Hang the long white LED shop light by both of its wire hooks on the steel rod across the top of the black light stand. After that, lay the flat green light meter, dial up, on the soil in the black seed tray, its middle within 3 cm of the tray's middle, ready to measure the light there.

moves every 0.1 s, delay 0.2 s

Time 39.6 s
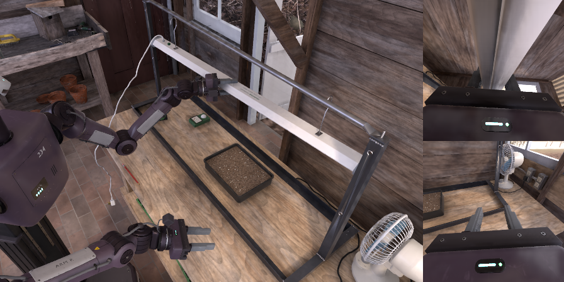C542 R498709369593533518524487404045e390651300 L524670524599501512501400500039e401720491

hold
hold
hold
hold
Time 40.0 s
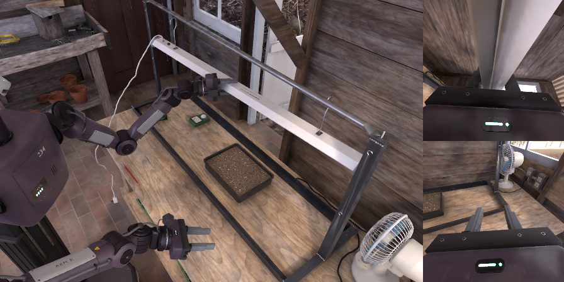C542 R498709369593533518524487404045e390651300 L524670524599501512501400500039e401720491

hold
hold
hold
hold
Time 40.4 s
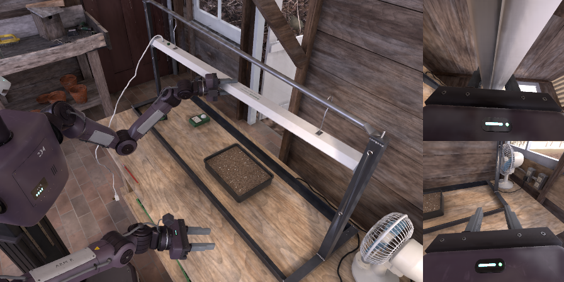C542 R498709369593533518524487404045e390651300 L524670524599501513501400500039e401720491

hold
hold
hold
hold
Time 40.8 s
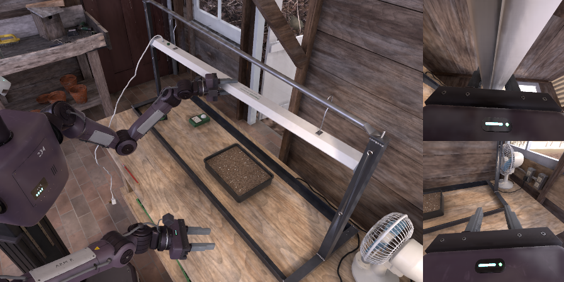C542 R498709369593533518524487404045e390651300 L524670524599501513501400500039e401720491

hold
hold
hold
hold
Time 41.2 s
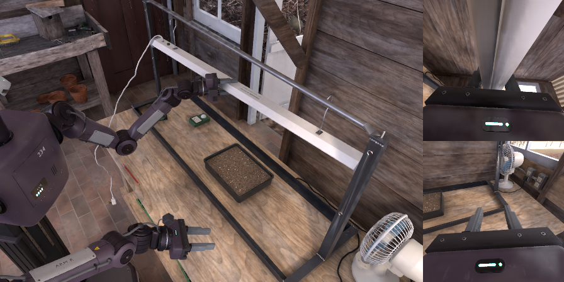C542 R498709369593533518524487404045e390651300 L524670524599501513501400500039e401720491

hold
hold
L498496498501504500500
L499496500
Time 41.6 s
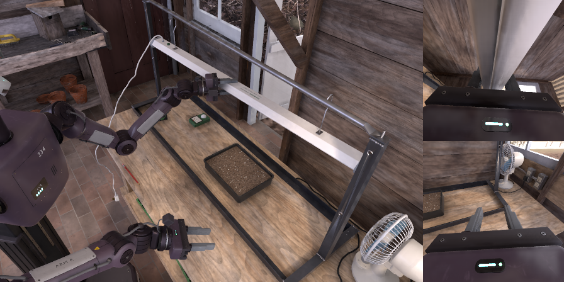C542 R498709369593533518524487404045e390651300 L524670524599500513500400500039e401720491

L499496501501502500500
L499496501502501501500
L498493499502503501500
L498489498501504501500
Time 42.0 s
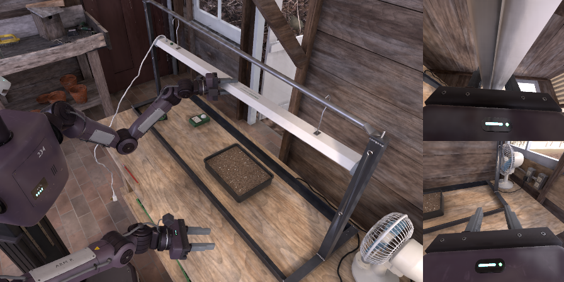C542 R498709369593533518524487404045e390651300 L525670525600500510500400500039e401719491

L498483499501504500500
L498478500501502500500
L498474499
L497470498
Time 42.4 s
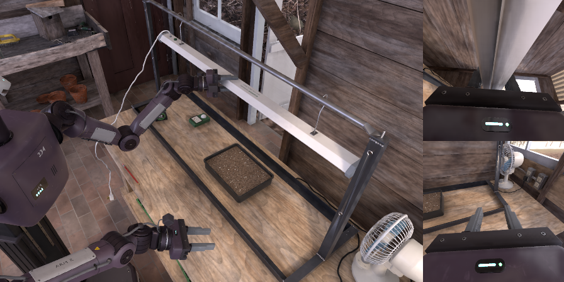C542 R498709369593533518524487404045e390651300 L525666525600500504500400500039e403716494

R498499498 L497469497500501499500e513485501
L497470497500503499500
L498473498
L497477499
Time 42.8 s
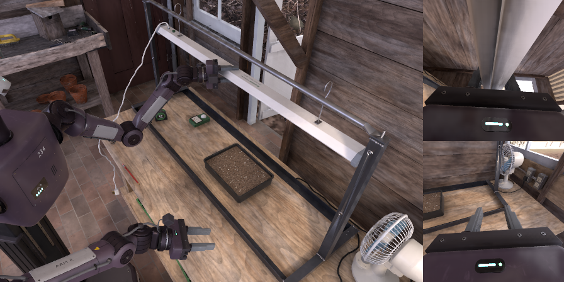C542 R498709369593533518524487404045e390651300 L525655525600500505500400500039e408711495

L497483498
L497487497502502501500
hold
hold
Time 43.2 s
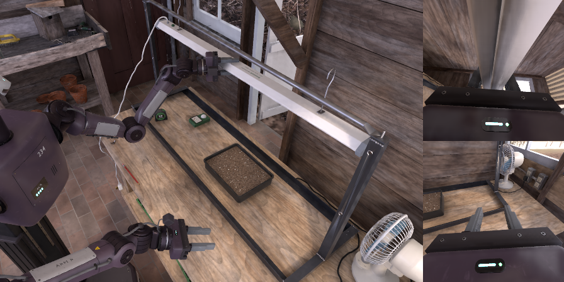C542 R498709369593533518524487404045e390651300 L525647525600500506500400501039e411706496

hold
hold
hold
hold
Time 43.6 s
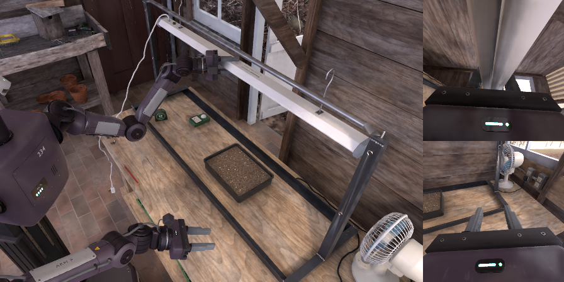C542 R498709369593533518524487404045e390651300 L525647525600500505500400500039e412705497

hold
L497495499501499500500
hold
L498497497
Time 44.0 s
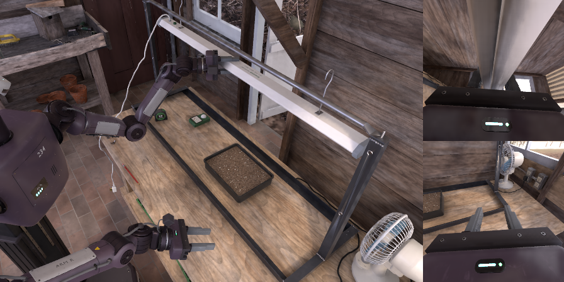C542 R498709369593533518524487404045e390651300 L525646525600500504500400500039e412705497

hold
hold
hold
hold
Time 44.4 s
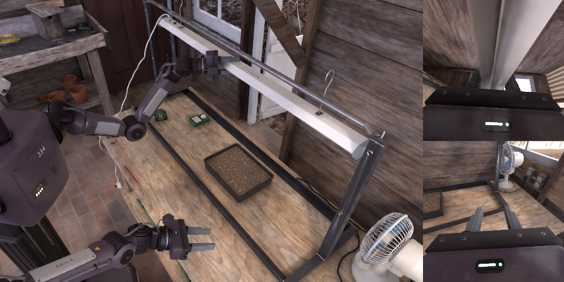C542 R498709369593533518524487404045e390651300 L525647525600500504500400500039e412705497

hold
hold
hold
hold
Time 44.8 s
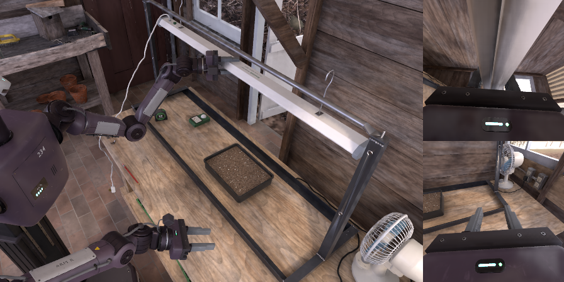C542 R498709369593533518524487404045e390651300 L525647525600500504500400500039e412705497

hold
hold
hold
hold
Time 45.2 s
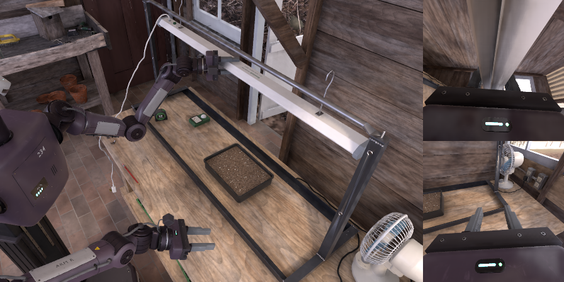C542 R498709369593533518524487404045e390651300 L525647525600500504500400500039e411705497

hold
hold
hold
hold
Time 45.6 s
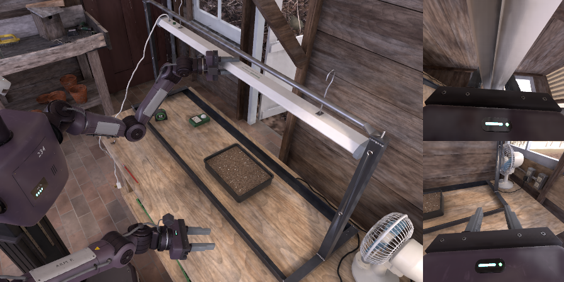C542 R498709369593533518524487404045e390651300 L525647525600500504500400500039e411705497

hold
hold
hold
hold
